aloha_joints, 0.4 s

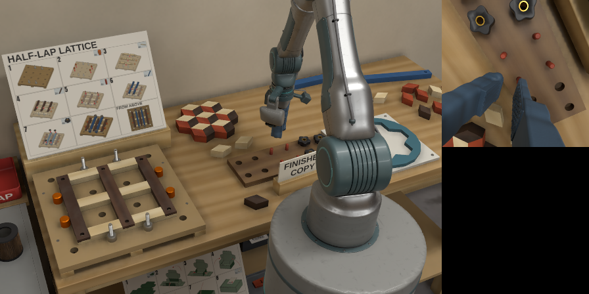R joints 14 38 115 1 27 -58, 509 -114 96, 0 0 -100, -69 72 0, 18. Torso joints 298. Base. Camera -657 631 1077, 72 -34 -60, -41 -91 2
[0.237, 0.663, 1.999, 0.011, 0.476, -1.009, 0.20, 0.298, 0.000, 0.000, 0.000]

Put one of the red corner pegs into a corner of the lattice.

[0.305, 0.727, 1.981, -0.006, 0.424, -0.843, 0.20, 0.298, 0.000, 0.000, 0.000]
